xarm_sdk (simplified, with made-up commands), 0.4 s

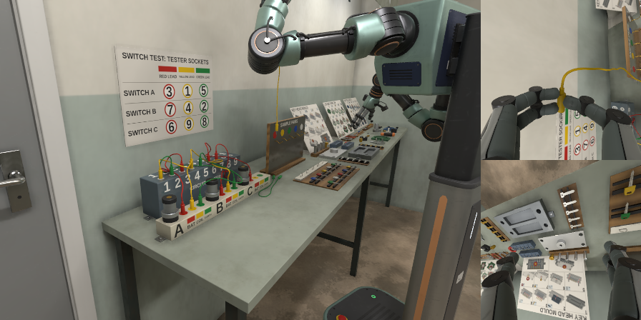R 428 -293 223, 42 -15 -89, -6 98 -19, 126, tips 0 -75 146, 12 74 147, -12 74 147. L 469 319 650, 85 -15 -50, -52 -17 -83, 4, tips 0 12 129, 12 -10 130, -12 -10 130. Base. Camera -403 1020 420, 80 -54 -28, -56 -83 1
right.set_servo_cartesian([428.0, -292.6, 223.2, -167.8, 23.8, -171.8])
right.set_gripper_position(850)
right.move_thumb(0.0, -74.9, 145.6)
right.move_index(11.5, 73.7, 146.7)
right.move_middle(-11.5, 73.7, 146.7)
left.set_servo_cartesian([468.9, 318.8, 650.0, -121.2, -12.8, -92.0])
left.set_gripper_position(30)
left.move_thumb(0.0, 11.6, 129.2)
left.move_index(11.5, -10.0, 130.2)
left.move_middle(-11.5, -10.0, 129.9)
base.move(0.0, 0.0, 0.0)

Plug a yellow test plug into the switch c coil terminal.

right.set_servo_cartesian([428.0, -292.8, 223.1, -167.8, 23.8, -171.8])
right.move_index(11.5, 73.6, 146.7)
right.move_middle(-11.5, 73.6, 146.7)
left.set_servo_cartesian([468.8, 318.8, 650.0, -121.2, -12.8, -92.0])
left.set_gripper_position(0)
left.move_thumb(0.0, -2.5, 119.1)
left.move_index(11.5, 1.2, 123.5)
left.move_middle(-11.5, 1.1, 123.2)
base.move(-0.1, 0.2, 0.0)
